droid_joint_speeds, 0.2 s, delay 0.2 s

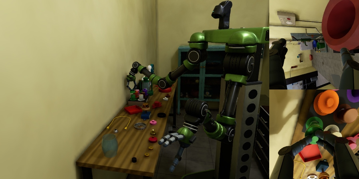R joints 53 43 75 30 -94 133, 505 -703 157, -4 0 -100, -100 -4 4, 7, tips 0 -13 144, 12 11 146, -12 11 146. L joints 30 14 122 0 -105 0, 586 510 231, 82 47 -33, -29 -17 -94, 126, tips 0 75 145, 12 -74 147, -12 -74 147. Torso joints 566. Base. Camera 815 1122 690, -17 -94 -28, -98 19 -5

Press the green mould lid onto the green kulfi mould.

[-0.01, -0.01, 0.01, 0.00, 0.00, 0.00, 1.00, 0.000, 0.000, 0.000, 0.000, -0.006, -0.005, 0.000, -0.005, -0.005, 0.00, 0.00, 0.00, 0.00, 0.00, 0.00, 0.00, 0.000, 0.000, 0.000, 0.000, 0.000, 0.000, 0.000, 0.000, 0.000, 0.000, 0.000, 0.000, 0.00]
